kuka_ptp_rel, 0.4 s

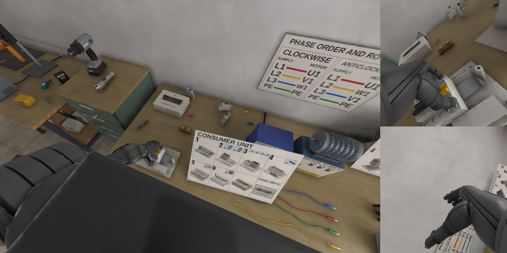R joints 3 75 46 132 56 -65 136, 449 -381 1521, 85 52 8, 53 -84 -15, 81, tips 13 -10 103, 18 89 104, 3 89 105, -11 90 102, -24 88 86. L joints -34 47 -13 116 9 -35 45, 305 279 852, -1 -11 -99, -100 1 1, 26, tips 13 -13 104, 13 -65 105, 5 -38 52, -9 -36 47, -18 -35 43. Torso joints 890. Base. Head 22 58. Camera 115 25 1546, 49 20 -85, 38 -93 0

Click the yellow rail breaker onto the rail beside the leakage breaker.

R: PTP_REL {A1 -0.01, A2 0.10, A3 -0.07, A4 -0.04, A5 -0.03, A6 0.06, A7 0.08}
L: PTP_REL {A1 0.46, A2 -0.54, A3 -0.47, A4 -0.98, A5 -0.23, A6 0.52, A7 -0.28}
L: GRIP(10.4)
